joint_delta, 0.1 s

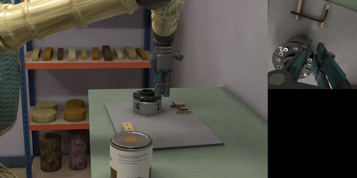R joints 111 21 64 103 105 68 -105, 699 42 96, 0 0 -100, -1 -100 0, 13. Torso joints 778. Base. Camera 300 -1291 517, 21 94 -29, 98 -21 2

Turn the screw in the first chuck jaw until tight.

R502500498500501498524500 B500500500
